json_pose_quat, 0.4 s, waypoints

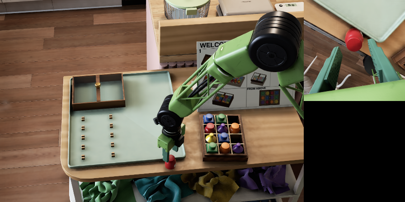R 753 162 65, 0 0 -100, -6 -100 0, 50. Base. Camera 253 1066 1436, 38 -58 -72, -84 -54 0
{"arm": {"position": [0.753, 0.162, 0.065], "rotation": [0.000, 1.000, -0.029, -0.001], "gripper": 0.050}, "base": [0.000, 0.000, 0.000]}

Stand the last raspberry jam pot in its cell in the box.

{"arm": {"position": [0.752, 0.162, 0.038]}}
